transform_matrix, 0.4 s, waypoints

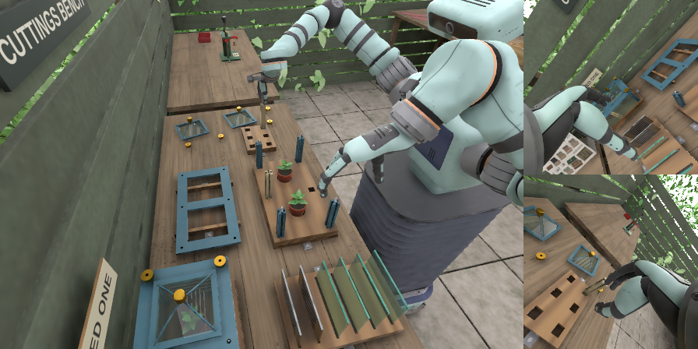R 511 -376 205, 0 0 -100, 0 -100 0, 33, tips 12 17 104, 20 63 105, 5 63 105. L 497 257 379, 0 0 -100, -100 0 0, 81, tips 13 10 103, 18 -89 104, 3 -90 105. Base. Camera 700 526 690, -14 -71 -69, -98 20 -1
right matrix: 1.000 0.002 0.003 0.511 0.002 -1.000 0.002 -0.376 0.003 -0.002 -1.000 0.205; gripper: 0.033; thumb: 0.012 0.017 0.104; index: 0.020 0.063 0.105; middle: 0.005 0.063 0.105
left matrix: 0.000 -1.000 0.001 0.497 -1.000 0.000 -0.002 0.257 0.002 -0.001 -1.000 0.379; gripper: 0.081; thumb: 0.013 0.010 0.103; index: 0.018 -0.089 0.104; middle: 0.003 -0.090 0.105
base: 0.000 0.000 0.000

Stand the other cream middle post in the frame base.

right matrix: 1.000 0.011 0.001 0.499 0.011 -1.000 0.003 -0.446 0.001 -0.003 -1.000 0.196; gripper: 0.034; thumb: 0.012 0.016 0.104
left matrix: 0.000 -1.000 0.001 0.497 -1.000 0.000 -0.001 0.257 0.001 -0.001 -1.000 0.379
